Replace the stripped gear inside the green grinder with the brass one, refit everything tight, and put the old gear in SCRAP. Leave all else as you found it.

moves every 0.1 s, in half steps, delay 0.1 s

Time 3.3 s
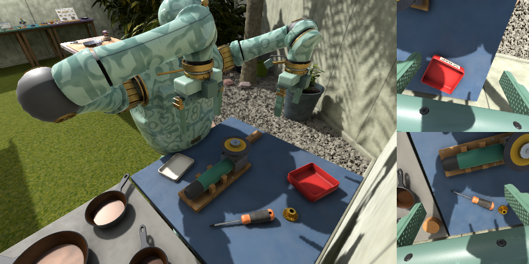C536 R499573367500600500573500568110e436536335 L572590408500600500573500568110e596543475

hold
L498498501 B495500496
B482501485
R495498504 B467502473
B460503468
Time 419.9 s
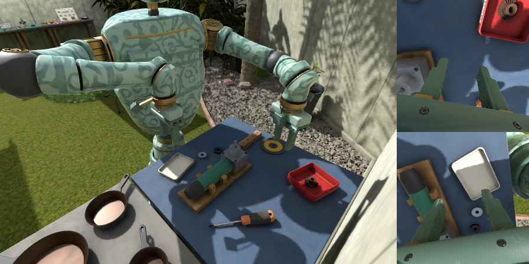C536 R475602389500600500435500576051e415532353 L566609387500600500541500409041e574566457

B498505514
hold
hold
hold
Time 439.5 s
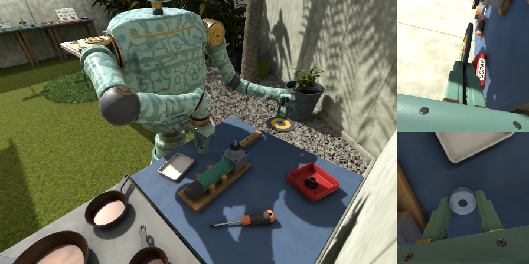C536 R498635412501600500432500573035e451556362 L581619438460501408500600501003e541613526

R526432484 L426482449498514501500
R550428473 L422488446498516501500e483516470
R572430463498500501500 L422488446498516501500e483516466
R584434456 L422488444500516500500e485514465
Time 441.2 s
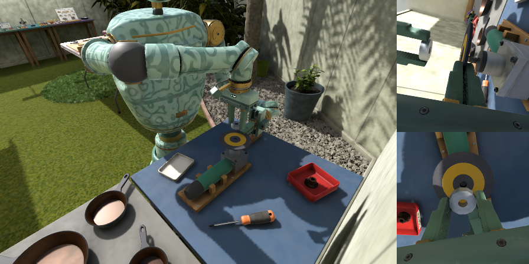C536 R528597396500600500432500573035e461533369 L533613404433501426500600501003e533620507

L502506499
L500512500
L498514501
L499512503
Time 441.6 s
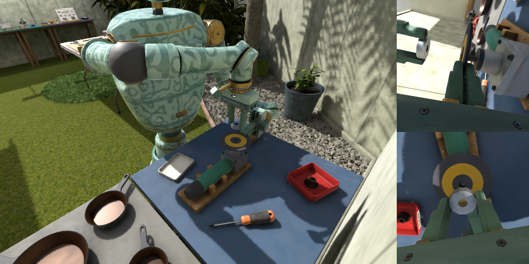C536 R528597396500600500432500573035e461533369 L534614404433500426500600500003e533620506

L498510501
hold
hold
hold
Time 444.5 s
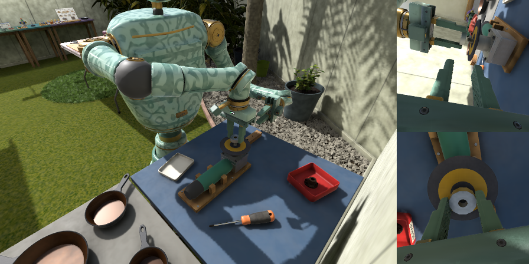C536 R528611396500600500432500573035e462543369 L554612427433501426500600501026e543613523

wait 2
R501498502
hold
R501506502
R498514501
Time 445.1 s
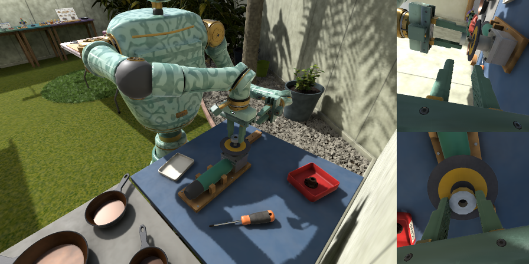C536 R528612397500600500432500573035e463543369 L554612427433500426500600501026e543613522

R498518501
R498518501
hold
hold
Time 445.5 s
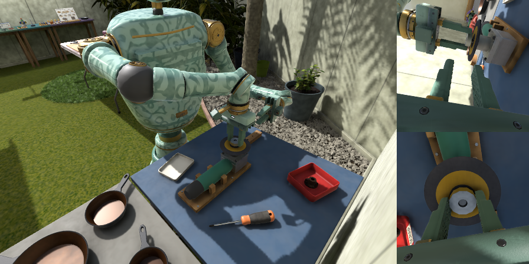C536 R528615396500600500432500573035e463545369 L554612427433500426500600501026e543613522

hold
R498500501500516500500
R498500501500538500500
R498500501500564500500
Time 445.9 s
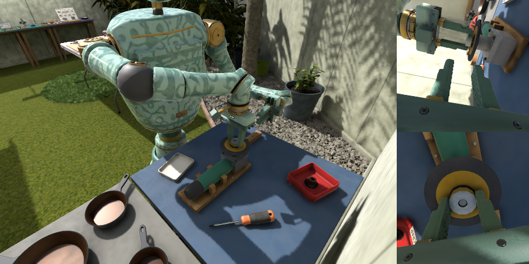C536 R528615396500600500443500582035e463544369 L554612427433500426500600501026e543613522

R498500501500588500500
R498500501500600500500
R498500501500604500500
R498500501500606500500
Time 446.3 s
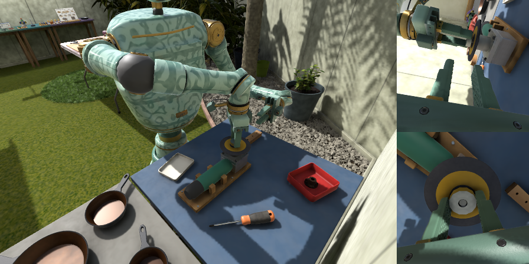C536 R528615396501600500512500599035e464538370 L554612427433500426500600501026e543613522

R498500501498604501500
R498500501498604501500
R496500501498606501500
R496500501498604501500
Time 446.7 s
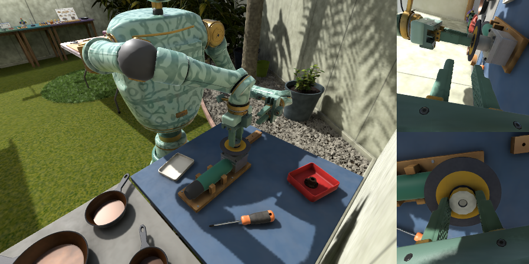C536 R528615396501600500573500569035e465533372 L554612427433500426500600501026e543613522

R496500501499604503500
R496500501499604503500
R496500501499600503500
R496500501499582503500
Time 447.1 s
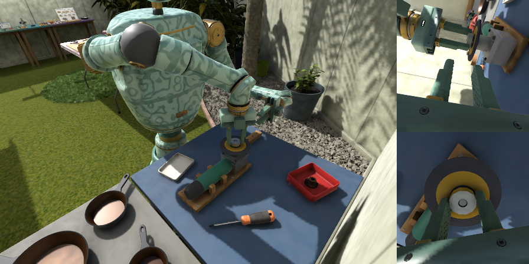C536 R528615396501600500600499496035e467527376 L554612427433500426500600501026e543613522

R496500501499556503500
R496500501499528503500
R496500501501510502510
hold
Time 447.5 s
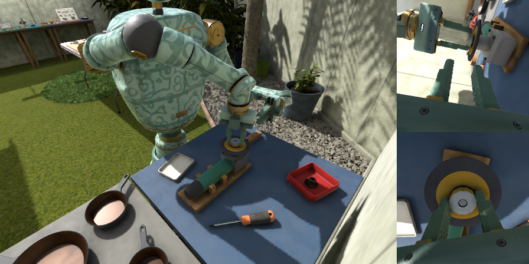C536 R528615397501600500592499461041e469523379 L554612427433500426500600501026e543613522

R498500501501496502500
R500498500498480501500
R500498500500462500500e498508494
R498500501500432500500
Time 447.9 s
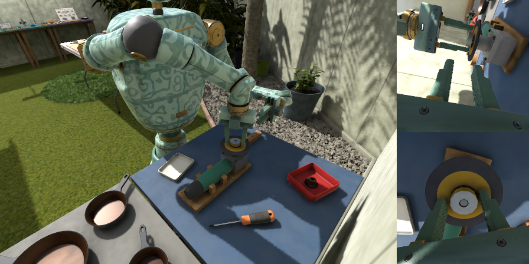C536 R528615397500600500595500470045e469523378 L554612427433500426500600501026e543613522

R500500500500408500500
R500498500500396500500
R500498500502392499500
R500500500502394499500
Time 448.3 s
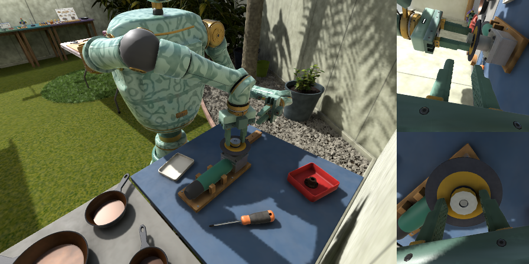C536 R528615397500600500592500539045e467529374 L554612427433500426500600501026e544613523

R500500500500392500500
R501500502500392500500e495526491
R501500502500392500500
R498498501500392500500
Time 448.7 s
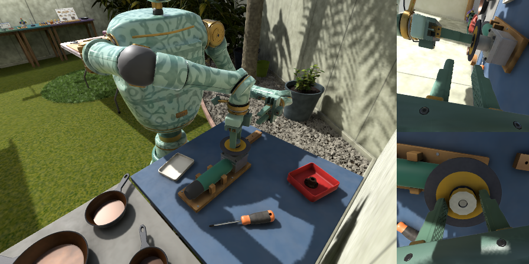C536 R528615397500600500534500594045e465536371 L554612427433500426500600501026e544613522

R498500501500394500500
R500500500500392500500
R500500500500392500500
R501498502500392500500
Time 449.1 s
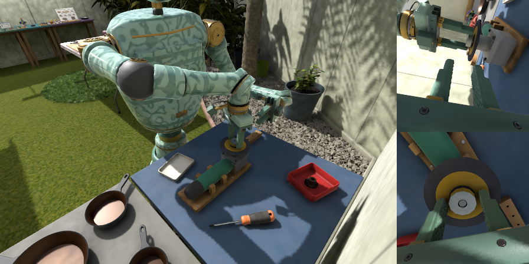C536 R528615396500600500454500589045e463543369 L554612427433500426500600501026e543613522

R501498502502394499500
R500500500502394499500
R500500500500392500500
R498500501500394500500
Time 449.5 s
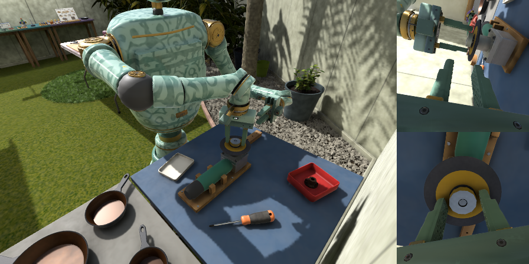C536 R528615397500600501403500526045e462550368 L554612427433500426500600501026e543613522

R499500503500394500500
R500498500499390498500
R500498500499390498500
R498500501500394500500
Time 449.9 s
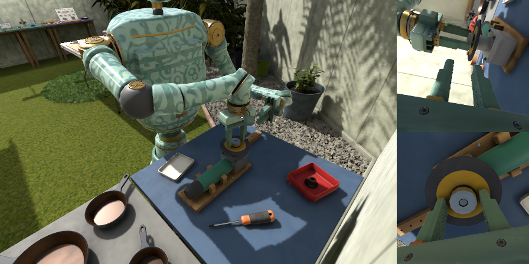C536 R528615396500600500415500447045e461557369 L554612427433500426500600501026e543613522

R500500500500392500500
R500500500500394500500
R500500500500394500500
R500498500500392500500
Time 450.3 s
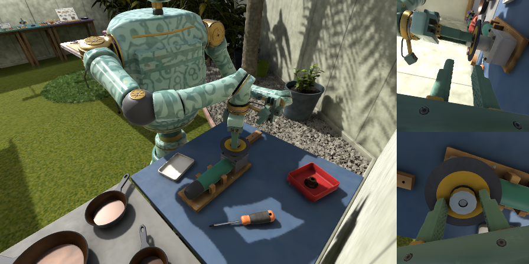C536 R528615396500600500482500402045e461562370 L554612427433500426500600501026e543613522

R498498501500394500500
R498500501500392500500
R500500500500398500500
R500500500500416500500
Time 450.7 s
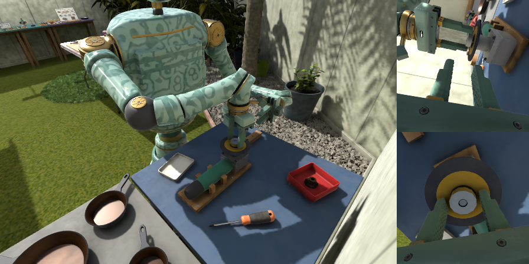C536 R528615397500600500559500420045e460568371 L554612427433500426500600501026e543613522

R500500500500440500500
R500498500500470500500
R499498503500492500460
R499500503500498500460
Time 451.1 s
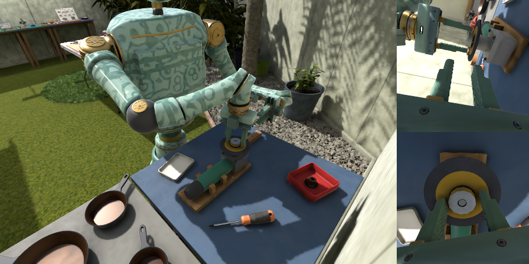C536 R528615396499600500585501447045e460571373 L554612427433500426500600501026e543613522

R500500500500500500464
R500500500
hold
hold
R500500500500518500500
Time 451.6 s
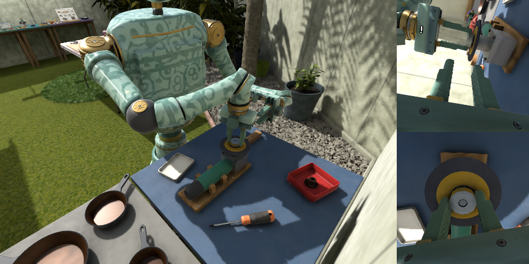C536 R528615397499600500585501447035e460571373 L554612427433500426500600501026e543613522

R500500500500540500500
R500500500500568500500
R500500500500592500500
R500500500500602500500
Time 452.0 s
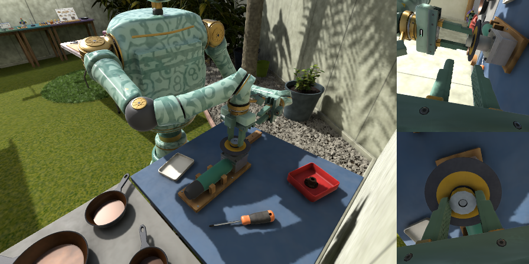C536 R528615397499600500558501419035e460568372 L554612427433500426500600501026e543613522

R500500500498606501500
R498500501498606501500e500482496
R498500501500608500500
R499500503500608500500
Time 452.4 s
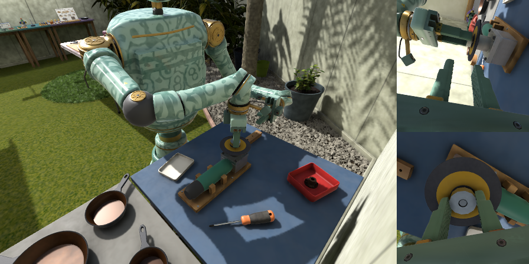C536 R528615396500600501481501402035e461563370 L554612427433500426500600501026e543613522

R499500503498608501500
R499500503498608501500
R499500503498606501500
R499500503498608501500
